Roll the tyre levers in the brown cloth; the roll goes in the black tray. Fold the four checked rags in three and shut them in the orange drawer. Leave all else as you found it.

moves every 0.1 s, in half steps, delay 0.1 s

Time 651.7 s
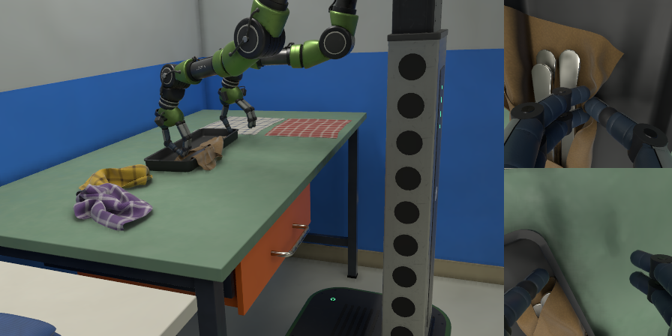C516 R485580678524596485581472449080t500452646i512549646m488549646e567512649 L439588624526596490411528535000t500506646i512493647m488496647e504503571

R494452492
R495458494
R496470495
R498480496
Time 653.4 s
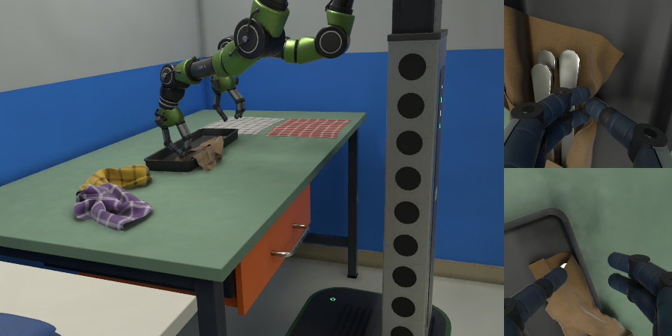C516 R477571679520597488584477450036t500473646i512526647m488525646e563511650 L439588624526596490411528535000t500506646i512493647m488496647e504503571

R460508510507494510500t500508498i500494499m500494499
R460508510505494511500t500502500i500499500m500499500
R461508512505496511500t500507498i500495499m500495499
R463508511505496511500t500500501i500498501m500498501
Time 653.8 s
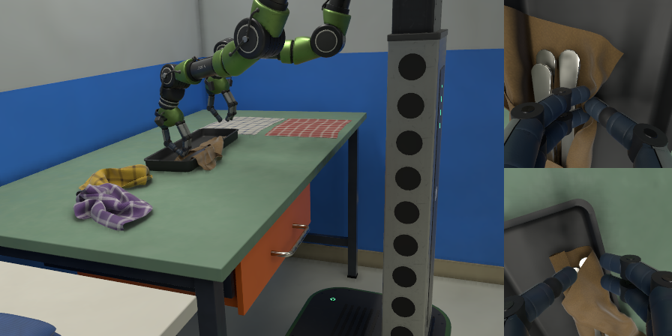C516 R470573680515599492586483452020t500481645i512519646m488519646e560510651 L439588624526596490411528535000t500506646i512493647m488496647e504503571

R465512510507494510500t500503499i500497499m500497499
R469520506506494508500t500498501i500499500m500500501
R472526502504494509500t500499501
R477532498504494509500
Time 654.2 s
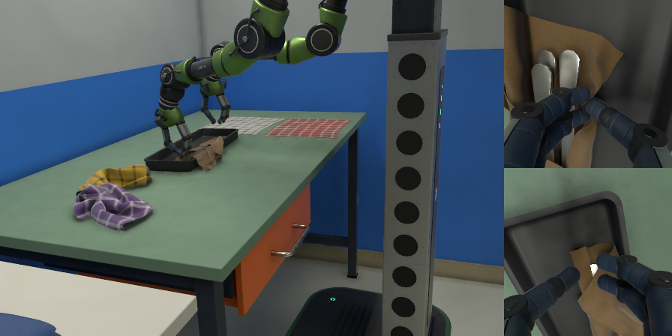C516 R464575682510599495588489455016t500483645i512516646m488516646e557509652 L439588624526596490411528535000t500506646i512493647m488496647e504503571

R480534496504494509500
R485536496504494509500
R488536497503494507500
R492534497
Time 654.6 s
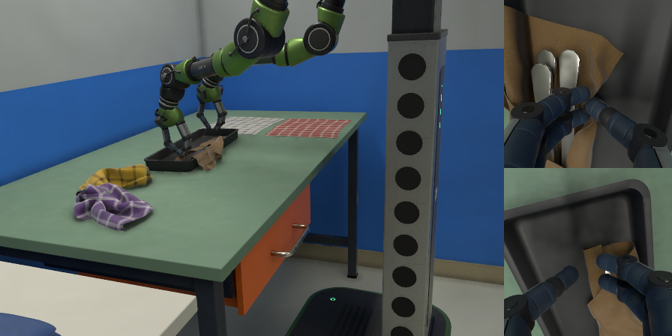C516 R460581682506600498590494457018t500482646i512517646m488517647e555508652 L439588624526596490411528535000t500506646i512493647m488496647e504503571

R496528497
R499520498
R502514499
hold
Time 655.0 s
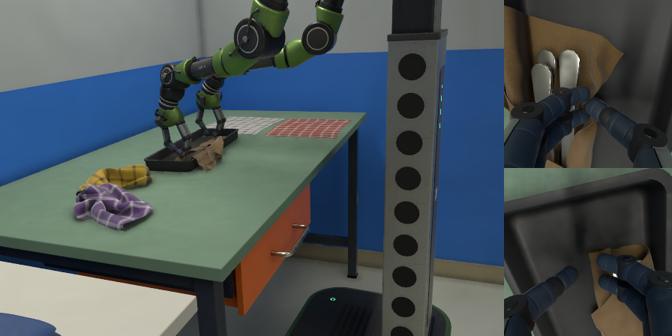C516 R459586682504600499591496459018t500482646i512517646m488517647e553508652 L439588624526596490411528535000t500506646i512493647m488496647e504503571

hold
R502500499
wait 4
R502500499
R502502499
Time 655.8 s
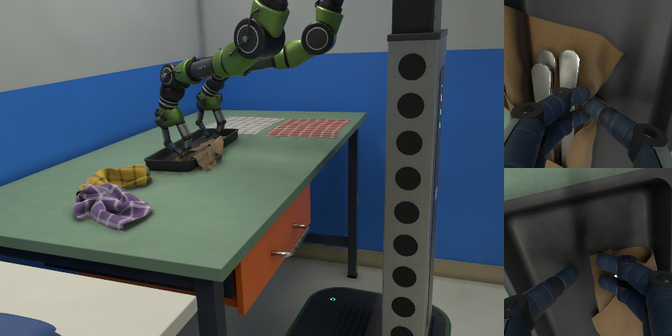C516 R459587682504600499591496459018t500482646i512517646m488517647e553508652 L439588624526596490411528535000t500506646i512493647m488496647e504503571

R502504499
R502504499
R502506499
hold
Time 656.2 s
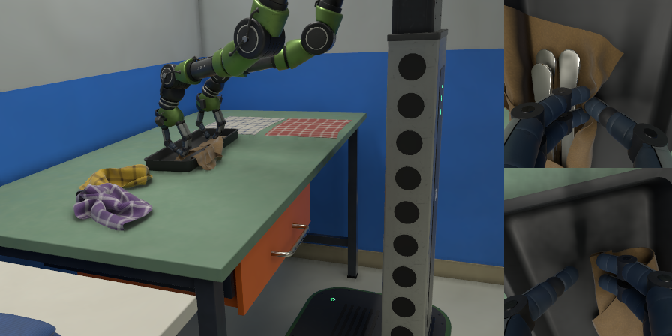C516 R459588682504600499591496459018t500482646i512517646m488517647e553508652 L439588624526596490411528535000t500506646i512493647m488496647e504503571

R501506497
R501504497
R502504499
R502504499
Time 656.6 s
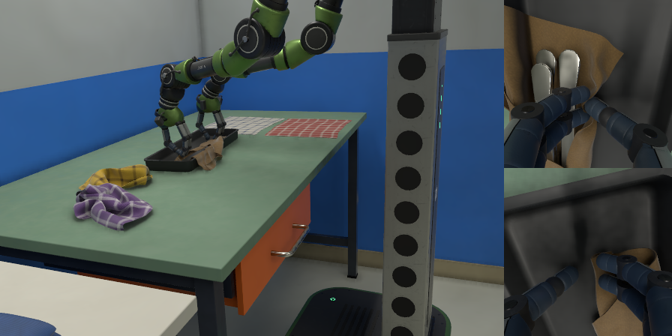C516 R459589682504600499591496459018t500482646i512517646m488517647e553507652 L439588624526596490411528535000t500506646i512493647m488496647e504503571

R502504499
R502504499
R502506499
hold
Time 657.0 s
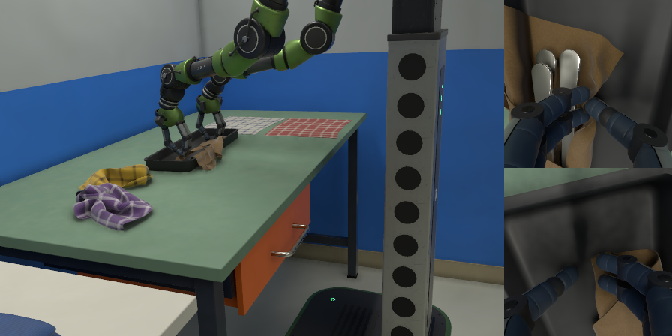C516 R459590682504600499591496459017t500482646i512517646m488517647e552507652 L439588624526596490411528535000t500506646i512493647m488496647e504503571

R502498499m500501500
hold
hold
Rm500501500
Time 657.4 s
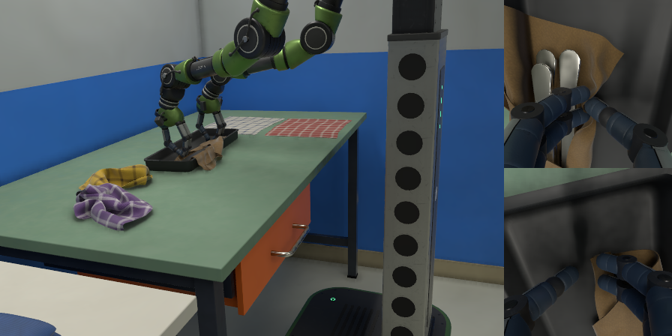C516 R459590682504600499591496459017t500482646i512517646m488517647e552507653 L439588624526596490411528535000t500506646i512493647m488496647e504503571

hold
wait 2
R504494498
R504488500
R507486501497500499500
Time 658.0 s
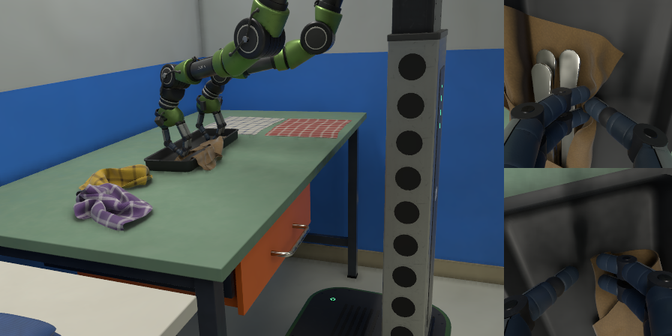C516 R459590682504600499591496459017t500482646i512517646m488517646e553507652 L439588624526596490411528535000t500506646i512493647m488496647e504503571

R510488502496500497500
R512496503
R512502503498500496500
R510508502
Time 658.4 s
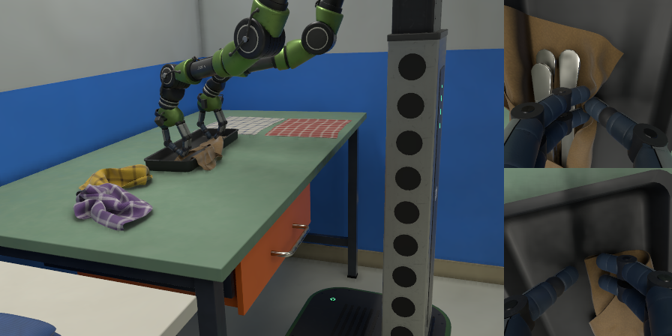C516 R460588682505600497591495459018t500482646i512517646m488517646e554508652 L439588624526596490411528535000t500506646i512493647m488496647e504503571

R506510499498500496500
R502508499
R502504499
hold
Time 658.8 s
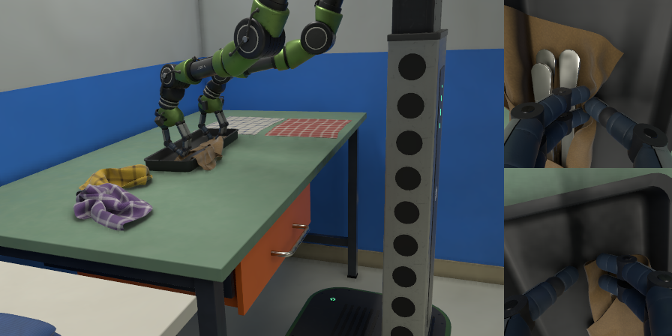C516 R461590683507600496591493459017t500482646i512517646m488517646e553507653 L439588624526596490411528535000t500506646i512493647m488496647e504503571

hold
hold
R502502499t500499500
hold
hold
R502502499
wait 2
R504502498501500497500t500504500i500496500m500495500
R505504497500500496500
R507504497499500494500t500504500i500496500
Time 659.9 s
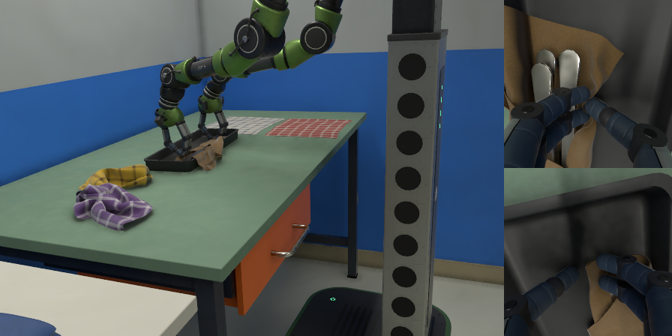C516 R461590683507600497591492459014t500484645i512515646m488515646e552507653 L439588624526596490411528535000t500506646i512493647m488496647e504503571

R507504497497500493500t500504500i500496500m500495500
R509504496497500493500t500504500i500496500m500495500
R510504498497500493500i500496500m500495500
R510504498498500492500t500503501i500496500m500495500
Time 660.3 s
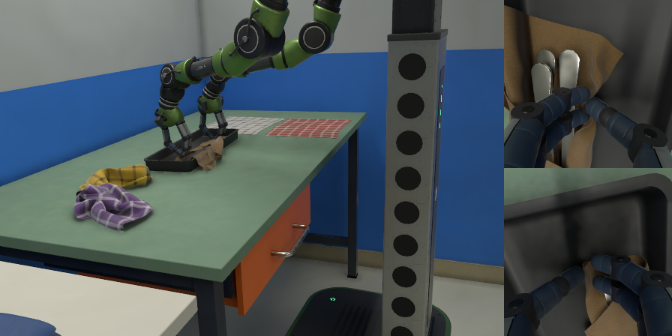C516 R462590682510599496591489459004t500489645i512511646m488510647e551507653 L439588624526596490411528535000t500506646i512493647m488496647e504503571

R508504498498500492500t500503501i500496500m500495500
R507504497t500503501i500496500m500495500
Rt500504500i500495500m500495500
Rt500505500i500495500m500494500
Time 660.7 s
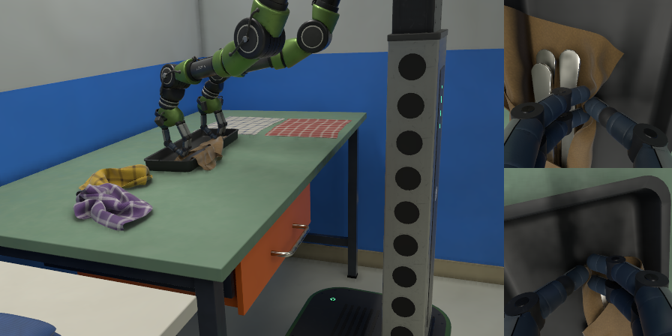C516 R462590682513599495590486459000t500492645i512508647m488506647e550506654 L439588624526596490411528535000t500506646i512493647m488496647e504503571

Rt500501499i500494499
Rt500504498i500496498m500495498
Rt500511495i500491496m500491495
Rt500517492i500488494m500487493
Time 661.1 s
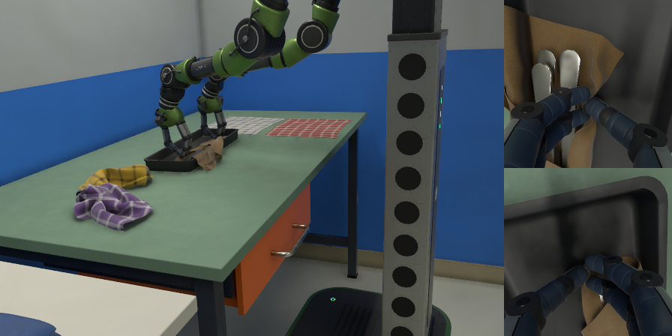C516 R462590682514599495590485459000t500491646i512506647m488504648e550506654 L439588624525596490411528535000t500506646i512493647m488496647e504503571

Rt500518492i500486494m500486493
Rt500517492
Ri500487494
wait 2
R504504498 L502498499501500502500
R504504498501500502500 L500500500503500505500
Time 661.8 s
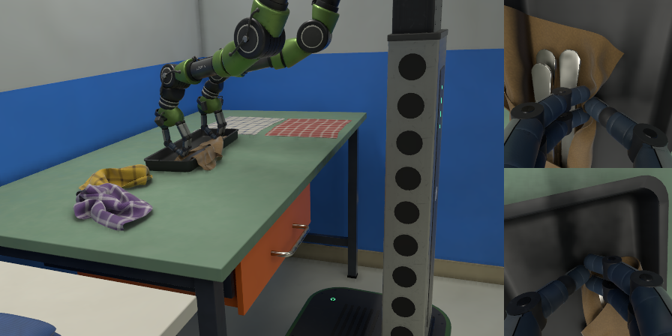C516 R462590682514599494590485459000t500493646i512505647m488504647e550506654 L439588624526596490411528535000t500506646i512493647m488496647e504503571

R502502499502500504500 L500500500505500511500
R502500499503500507500 L496500500509500518500
R498500501505500511500 L496500500509500524500
R495498503506500513500 L494500501511500528500
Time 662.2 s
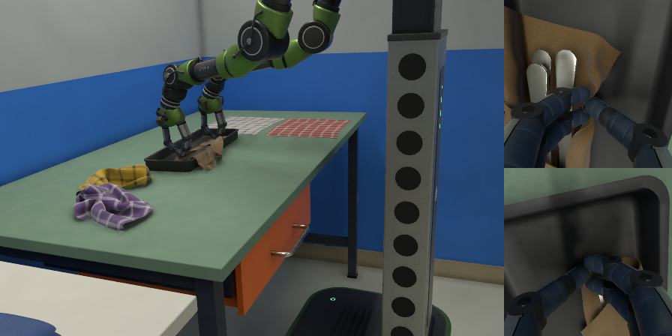C516 R462590682511599495590488459000t500493646i512505647m488504647e551507653 L439588624519598492409521536000t500506646i512493647m488496647e507504569

R493498503505500511500 L490500502510502526500
R489498505505500511500 L489500505510502522500
R489500505504500509500 L487502506508500516500
R487500506504500509500 L486500504507500514500
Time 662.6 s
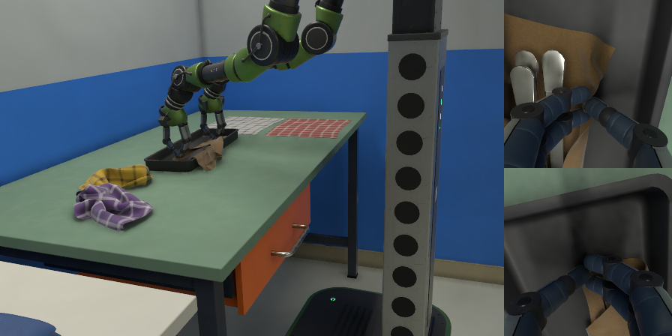C516 R461590683505600498591494459000t500493646i512505647m488504647e553508653 L437588625505600498407506537000t500506646i512493647m488496647e512507565

R489500505503500507500 L486500504505500515500
R489498505503500507500 L488500503506500517500
R489500505503500507500 L486500504508500516500
R489500505504500509500 L486500504507500514500
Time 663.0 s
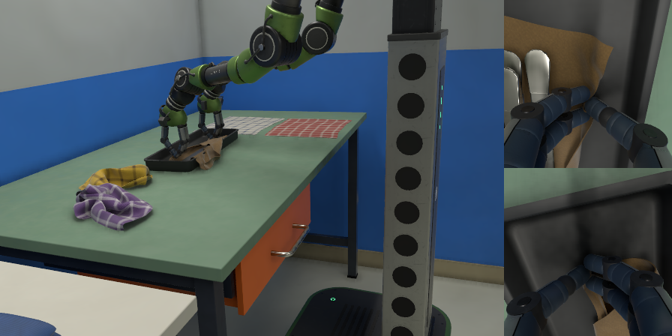C516 R458590684501600500591499459000t500493646i512505647m488504647e553508653 L434588626496600502407495537000t500506646i512493647m488496647e515508564

R487500506504500509500 L486500504507500514500
R489500505503500507500 L488500503505500515500
R491500504503502507500 L490500502504500514500
R493500503 L490500502503500512500
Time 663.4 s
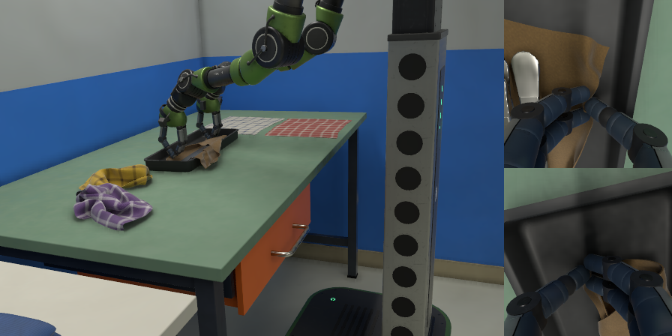C516 R456590685496600502591504459000t500493646i512505647m488504647e553508653 L431588627488599505408487537000t500506646i512493647m488496647e516509563

R495500503502500504500 L492500502504500509500
hold
R499500503501500502500 L497500499
hold
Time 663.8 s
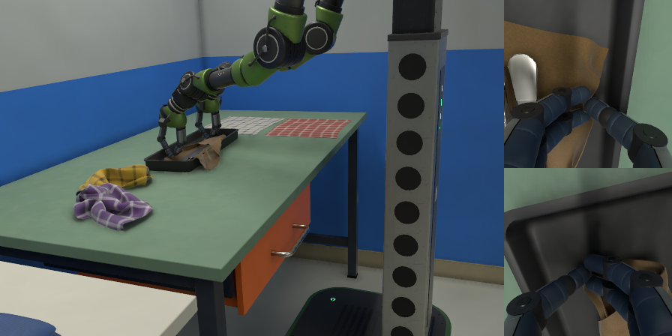C516 R455590685495600502591506459000t500493646i512505647m488504647e553508653 L430589627484599507408483537000t500506646i512493647m488496647e516509562

hold
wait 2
R502500499 L502496499
R502498499 L502494499499500498500
R503496496498500496500 L504490498498500496500
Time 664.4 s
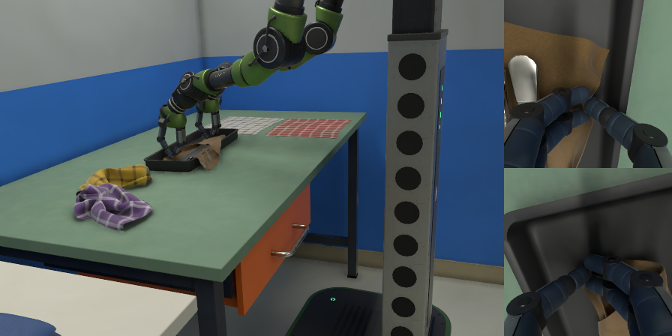C516 R455590685494600502591506459000t500493646i512505647m488504647e553508653 L430589627484599507408483536000t500506646i512493647m488496647e516509562

R505494496497500495500 L505486497497500495500
R505490496497500493500 L506480495496500491500
R506486495497500493500 L508478494495500489500
R508484494496500491500 L510474493493500486500
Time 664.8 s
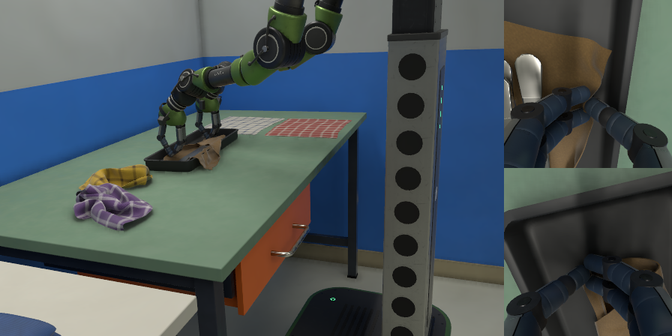C516 R456589685497600501591503459000t500493646i512505647m488504647e553507653 L431587627487599505408486537000t500506646i512493647m488496647e516509562

R510484493496502491500 L514476491492500484500
R514486491498502490500 L516476492492500479500
R515486491498502490500 L519478489492500477500
R515488491498502490500 L519480489492500477500
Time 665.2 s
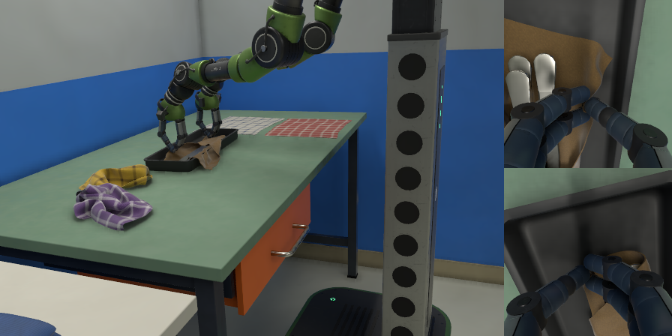C516 R457587684502600499591498458000t500493646i512505647m488504647e552507653 L433583626496600501407496537000t500506646i512493647m488496647e515509563

R515488491496502491500 L523484487492500477500
R515490489496502491500 L524488489492500479500
R514492491496502491500 L525492488491500482500
R514496491496502491500 L526494485492500484500
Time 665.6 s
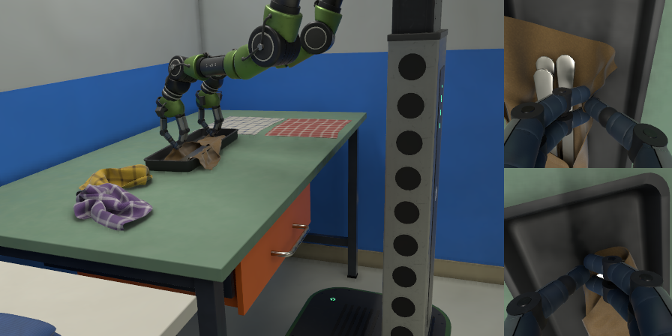C516 R460585682508600497590492457000t500493646i512505647m488504647e552507653 L437580624510599497408510537000t500506646i512493647m488496647e513508564

R512496492496502491500 L526498485493500486500
R514496491496502491500 L526500485494500487500
R512496492498502490500 L527502487494500487500
R512496492498502490500 L527504487494500487500
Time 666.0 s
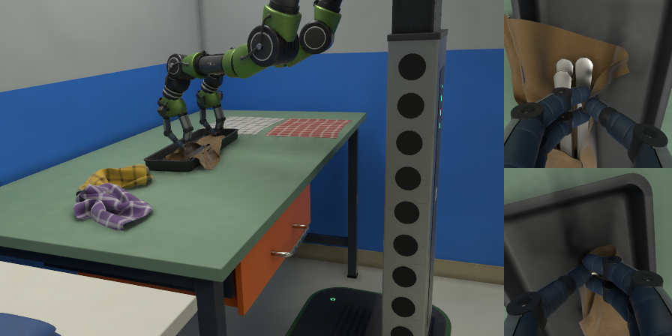C516 R462585681512599495589487456000t500493646i512505647m488504647e552507653 L440580622517598493409518536000t500506646i512493647m488496647e513508564

R512498492498502492500 L527506487496498486500
R513498494497504493500 L527508487495498489500
R513498494497504493500 L526508485495498489500
R514498493497504493500 L527508487495498489500
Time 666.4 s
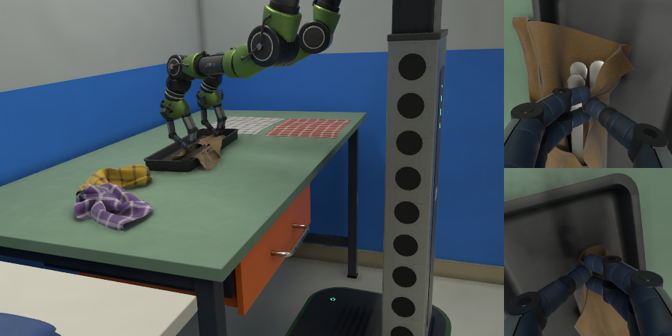C516 R463584680517598493588482456000t500493646i512505647m488504647e551507653 L445581620524597491410525535000t500506646i512493647m488496647e513508564

R516498492498502492500 L525506488495498489500
R514498491498502492500 L524506489496498491500
R512498492 L520506491497498493500
R511498495498502496500 L514504493
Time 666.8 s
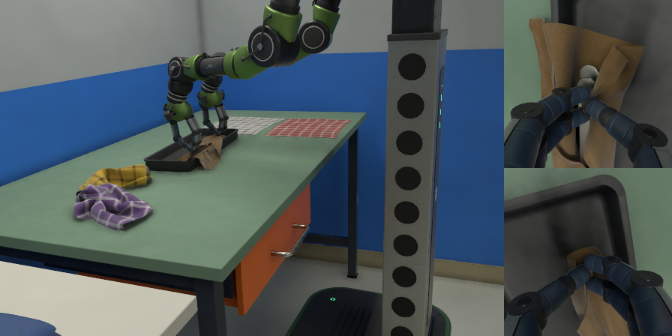C516 R466584679521597491586477454000t500493646i512505647m488504647e551507653 L449583618529595488411532533000t500506646i512493647m488496647e513508564

L511502495498498496500
hold
R504498498
hold
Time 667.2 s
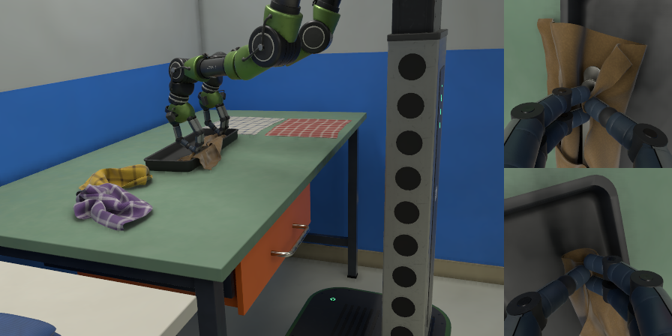C516 R467584679522597490585476454000t500493646i512505647m488504647e551507653 L451583617532594487412534532000t500506646i512493647m488496647e513508564

hold
hold
hold
hold
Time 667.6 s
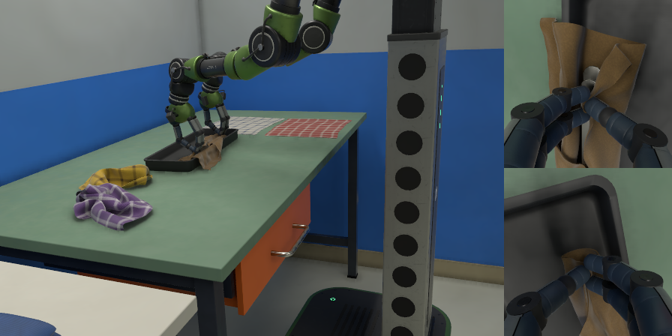C516 R467584678523597490585476454000t500493646i512505647m488504647e551507653 L451583617532594487412534532000t500506646i512493647m488496647e513508564

hold
hold
hold
hold
hold
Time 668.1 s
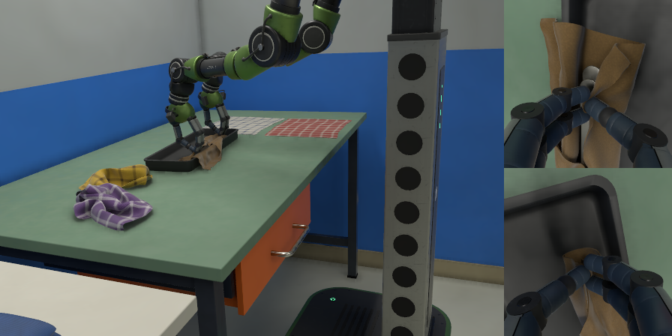C516 R467584678523597490585476454000t500493646i512505647m488504647e551507653 L451583617532594487412534532000t500506646i512493647m488496647e513508564

R504498498499500498500t500512494i500491495m500491495 L504498498t500489494i500510495m500507496
R507498497498502496500t500501498i500501498m500501498 L507498497t500502498i500498498m500496499
R511498495496502495500t500492499i500509499m500510499 L511498495t500513500i500489499m500486500
R513500494496502495500t500489500i500511500m500512500 L512496492t500515501i500487500m500484501
R513498494496502495500t500489501i500510501m500511501 L512496492t500514501i500488501m500487501
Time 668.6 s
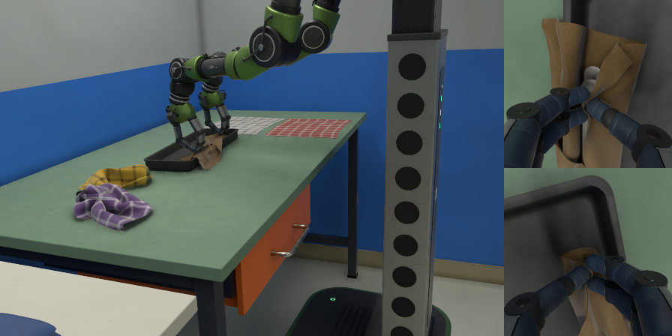C516 R467584678524596489585474453000t500491645i512508646m488506646e551507653 L451583617532594487412534532001t500509645i512491646m488492646e514508563

R513498494496502495500t500495501i500505501m500506501 L513496494501500497500t500506500i500494500m500494500
R513498494496502495500t500499500i500501500m500502500 L513498494i500498500
R513500494496502495500t500501500 L511496495
R512500492496502495500 L511496495t500499500
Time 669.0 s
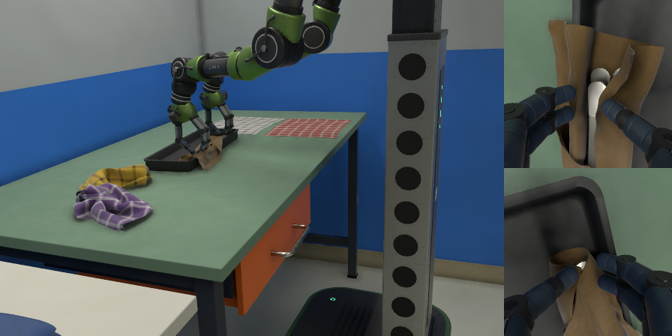C516 R469584677526596487583470453017t500482646i512516647m488516647e551507653 L453583616533594488412535532025t500522646i512480647m488480646e515509562

R512498492496502495500 L511496495
R512498492496502495500 L511496495
R513498494496504495500 L511498495499500498500
R511500495 L509498496
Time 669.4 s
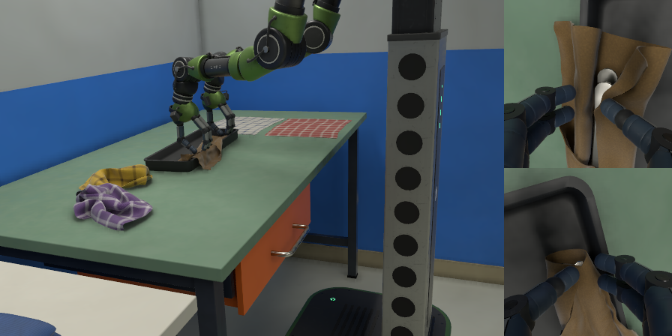C516 R471584676529595484582467453015t500483645i512515646m488516647e551507653 L454583615533594488412535532024t500521645i512480647m488480646e517509561

Ri500503501
R505500497499500498500i500503501
Ri500503501
R502500499
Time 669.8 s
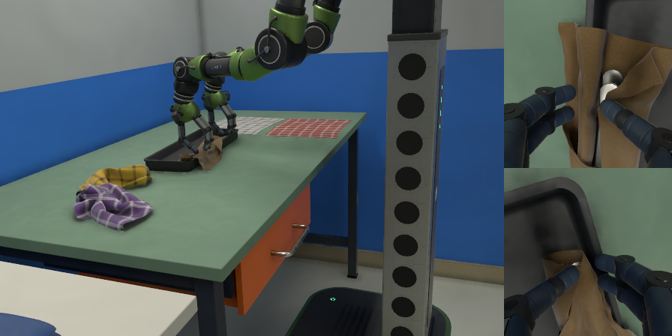C516 R472584676530594482581465452016t500483645i512515646m488516647e551507653 L455582615534593487412536532024t500521645i512480647m488480646e517509561

Ri500500501
Ri500499500
Rm500499500
hold
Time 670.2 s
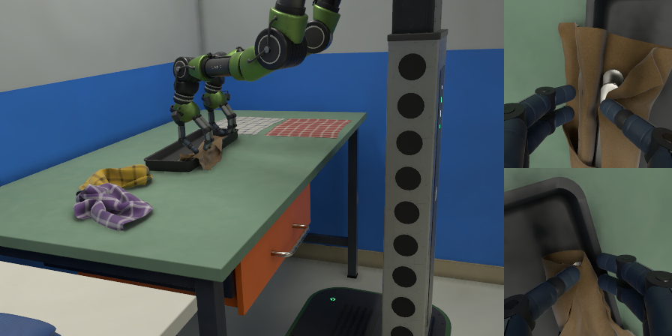C516 R472584676530594482581465453016t500483645i512516647m488516647e551507653 L455582615534593487412536532024t500521645i512480647m488480646e517509561

hold
hold
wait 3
R502498499t500494501i500505500m500504500 L501496497t500505500i500495500m500495500
R502494499t500493501m500505500 L501492497t500514500i500487500m500487500
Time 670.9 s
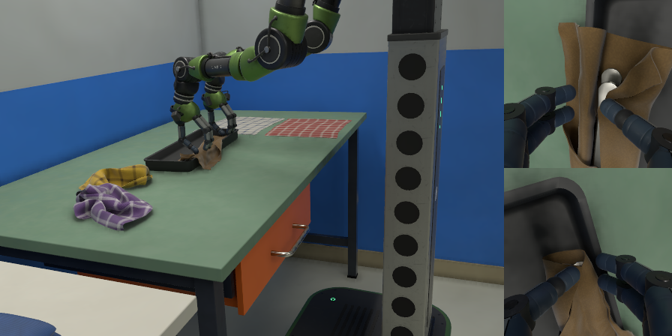C516 R472584676530594482581465453016t500483645i512516647m488516647e551507653 L455582615534593487412536532024t500521645i512480647m488480646e517509561

R502488499t500492501m500505500 L498486496500498500500t500520500i500480500m500480500
R499482498t500497500m500502500 L496480495500496500500
R493478494t500500499 L489478494500494500500
R484476490t500502499 L481480491
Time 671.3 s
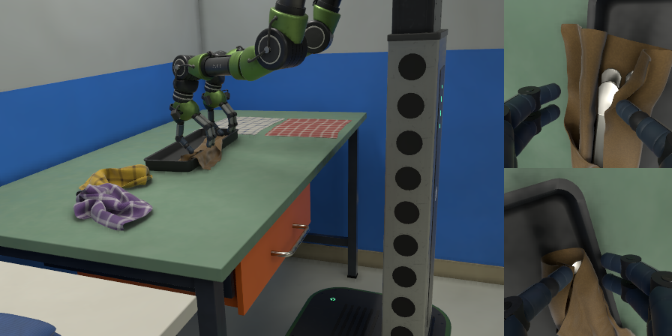C516 R472583676530594482581465453028t500476646i512521647m488521647e551507653 L455581615534593488412536531059t500539646i512463647m488463647e517509561

R475478485 L472484491
R469482481 L469490490500498500500
R466486480 L467494491
R466486479 L469496490
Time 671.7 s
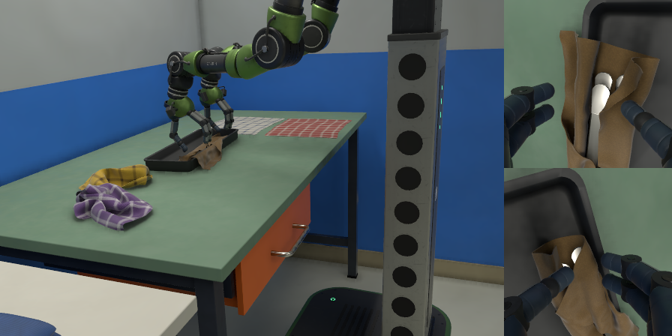C516 R469579674530594482581465453026t500478645i512521647m488521647e548506653 L451578613534593488411536529065t500542645i512459647m488459646e515509561

R467490476501500502500 L473500489
R468492475 L477504489
R469496472502500504500 L480508490
R469500472 L482510491
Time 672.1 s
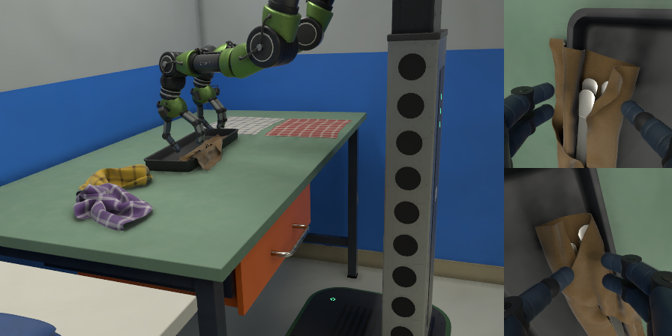C516 R462578670530594483581465453026t500478645i512521647m488521647e543503652 L446578612534593488411536529065t500542645i512459647m488459646e511508562

R468500471502500504500 L484512490
R471502472 L486514489
R471504472502500504500 L487516491
R475506474 L491518491
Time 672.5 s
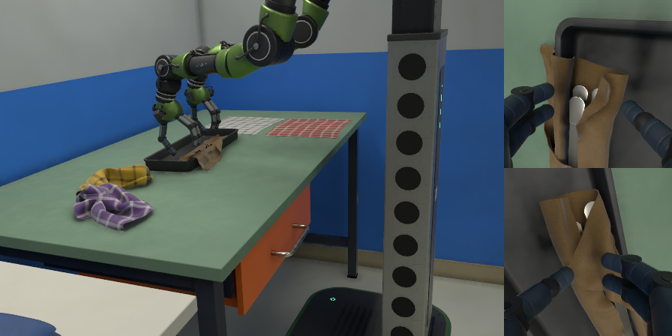C516 R458578666529594483581467452026t500478645i512521647m488521647e539502651 L443580610534593488411536529065t500542645i512459647m488459646e510507563

R484508481 L496520491
R490508489501500502500 L503522492
R497508495 L506518493
R501506497 L507512497
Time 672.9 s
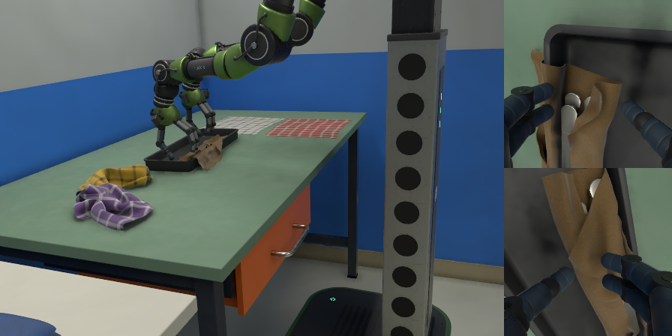C516 R454580662528595484582468452026t500478645i512521647m488521647e536500650 L442584609534593488411536529065t500542645i512459647m488459646e508507563

L505506497
hold
hold
hold
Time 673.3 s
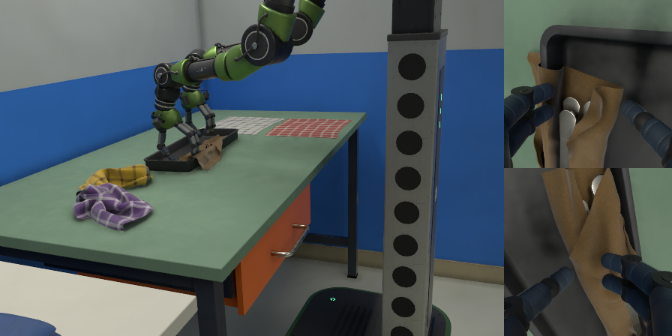C516 R454581662527595484582468452026t500478645i512521647m488521647e536500650 L442586608534593488411536529065t500542645i512459647m488459646e509507563

L508494498
L515490495
L522488494
L525488493
L527488492
